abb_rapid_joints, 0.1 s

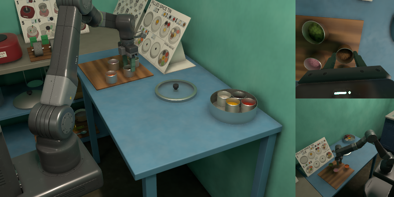R joints -42 45 67 0 68 37, 537 342 53, -1 0 -100, 8 -100 0, 55. Torso joints 337. Base. Camera -105 -955 743, 42 74 -52, 86 -51 -4
MoveAbsJ [-41.9,44.8,67.1,0.2,68.3,37.2], vmax, fine, tool0;
g_MoveTo 55.2;
Set_torso [337.4];
Set_base [0.0,0.0,0.0];

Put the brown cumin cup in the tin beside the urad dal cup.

MoveAbsJ [-41.8,43.4,66.1,0.2,70.6,37.1], vmax, fine, tool0;
g_MoveTo 45.2;
Set_base [-0.1,-0.1,0.0];
